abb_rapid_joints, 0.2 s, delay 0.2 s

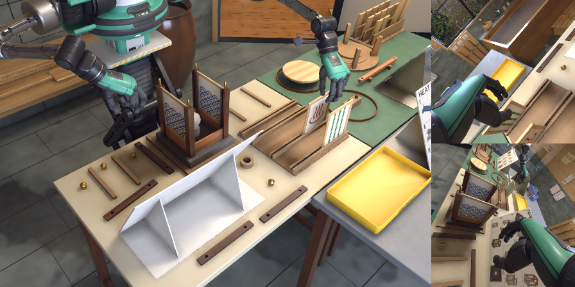R joints 79 79 -67 108 114 -72 -39, 433 -278 323, -1 -1 -100, 41 91 -1, 38, tips 15 21 124, 24 73 125, 6 73 125, -10 40 66, -21 39 59. L joints 88 42 -90 53 96 -48 -10, 683 307 228, 1 -2 -100, -95 33 -1, 24, tips 15 -27 124, 23 -67 125, 6 -66 125, -10 -41 66, -22 -39 60. Torso joints 325. Base. Camera 1241 -667 980, -55 49 -67, 66 75 1
T_ROB_R: MoveAbsJ [79.4,79.2,-66.6,107.5,113.5,-71.8,-39.1], vmax, fine, tool0;
T_ROB_R: g_MoveTo 37.6;
T_ROB_R: Set_thumb [15.4,20.6,124.2];
T_ROB_R: Set_index [23.7,73.2,125.3];
T_ROB_R: Set_middle [6.1,73.3,125.3];
T_ROB_R: Set_ring [-10.0,40.2,65.9];
T_ROB_R: Set_little [-21.1,38.7,59.3];
T_ROB_L: MoveAbsJ [88.4,41.7,-90.0,52.9,96.2,-48.5,-10.4], vmax, fine, tool0;
T_ROB_L: g_MoveTo 24.1;
T_ROB_L: Set_thumb [15.0,-27.3,124.2];
T_ROB_L: Set_index [23.3,-66.5,125.1];
T_ROB_L: Set_middle [6.4,-66.1,125.0];
T_ROB_L: Set_ring [-9.8,-40.7,65.7];
T_ROB_L: Set_little [-21.5,-39.3,59.6];
Set_torso [324.6];
Set_base [0.0,0.0,0.0];

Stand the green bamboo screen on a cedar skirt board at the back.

T_ROB_R: MoveAbsJ [79.4,79.2,-66.6,107.5,113.6,-71.8,-39.2], vmax, fine, tool0;
T_ROB_R: g_MoveTo 37.7;
T_ROB_R: Set_thumb [15.4,20.4,124.2];
T_ROB_R: Set_index [23.5,73.3,124.8];
T_ROB_R: Set_middle [5.4,73.7,124.8];
T_ROB_R: Set_ring [-10.0,40.3,65.6];
T_ROB_R: Set_little [-20.8,38.7,59.3];
T_ROB_L: MoveAbsJ [86.1,35.5,-89.5,38.2,94.3,-45.7,-8.5], vmax, fine, tool0;
T_ROB_L: g_MoveTo 24.0;
T_ROB_L: Set_thumb [14.9,-27.6,124.5];
T_ROB_L: Set_index [23.2,-66.6,125.1];
T_ROB_L: Set_middle [5.8,-65.4,124.4];
T_ROB_L: Set_ring [-9.8,-40.7,65.8];
T_ROB_L: Set_little [-21.4,-39.3,59.7];
